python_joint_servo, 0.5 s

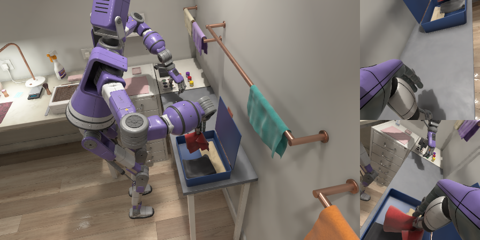R joints 80 76 -66 105 110 -68 -61, 400 -290 945, -5 -7 -100, 13 99 -8, 0, tips 15 38 125, 22 52 126, 3 52 126, -12 47 122. L joints 107 72 -123 124 54 -32 20, 364 219 838, -9 10 -99, -67 73 13, 48, tips 15 -15 125, 21 -78 125, 4 -78 125, -12 -79 122. Torso joints 459. Base. Camera 232 -1134 1757, 8 75 -65, 99 -16 -6
right.servo_j([1.392, 1.332, -1.155, 1.836, 1.926, -1.195, -1.071])
right.gripper.move(0.000)
right.move_thumb(0.015, 0.038, 0.125)
right.move_index(0.022, 0.052, 0.126)
right.move_middle(0.003, 0.052, 0.126)
right.move_ring(-0.012, 0.047, 0.122)
left.servo_j([1.870, 1.255, -2.145, 2.156, 0.948, -0.555, 0.342])
left.gripper.move(0.048)
left.move_thumb(0.015, -0.015, 0.125)
left.move_index(0.021, -0.078, 0.125)
left.move_middle(0.004, -0.078, 0.125)
left.move_ring(-0.012, -0.079, 0.122)
torso.move(0.459)
base.move(0.000, 0.000, 0.000)

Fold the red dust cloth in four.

right.servo_j([1.445, 1.340, -1.207, 2.097, 1.670, -0.949, -0.464])
right.move_thumb(0.016, 0.051, 0.121)
right.move_index(0.021, 0.045, 0.124)
right.move_middle(0.004, 0.049, 0.124)
right.move_ring(-0.012, 0.048, 0.122)
left.servo_j([1.903, 1.237, -2.161, 2.101, 1.160, -0.497, 0.224])
left.move_thumb(0.015, -0.016, 0.125)
left.move_ring(-0.012, -0.078, 0.122)
